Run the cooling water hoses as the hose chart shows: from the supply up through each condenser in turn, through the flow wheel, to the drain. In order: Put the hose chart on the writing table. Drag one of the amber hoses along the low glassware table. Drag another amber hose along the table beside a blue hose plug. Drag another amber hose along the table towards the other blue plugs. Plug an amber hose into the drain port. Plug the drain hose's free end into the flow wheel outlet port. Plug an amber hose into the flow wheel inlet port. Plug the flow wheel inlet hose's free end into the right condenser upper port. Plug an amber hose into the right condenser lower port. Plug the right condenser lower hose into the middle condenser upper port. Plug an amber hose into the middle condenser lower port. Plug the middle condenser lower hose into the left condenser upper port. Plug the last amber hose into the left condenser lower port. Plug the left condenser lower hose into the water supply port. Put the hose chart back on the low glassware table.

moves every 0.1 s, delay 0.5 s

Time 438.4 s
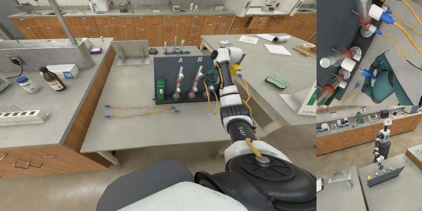C551 R576613396429568518570571510002t520534605i518558609m507545563r490543556l478542551e579592308 E481549

hold
hold
hold
hold
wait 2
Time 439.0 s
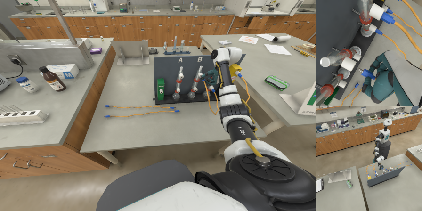C551 R576613396429568518570571510002t519534605i518558609m507545563r490543556l478542551e579592308 E481549

hold
hold
hold
hold
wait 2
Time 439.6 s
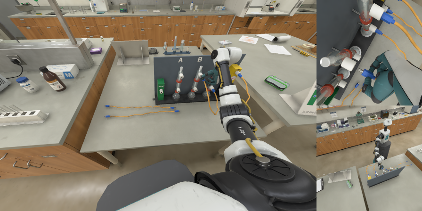C551 R576613396429568518570571510002t519534605i518558609m507545563r490543556l478542551e579592308 E481549

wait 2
R500498500500499500500
R500497502499498500500
R499498503
R498498504
R499498503
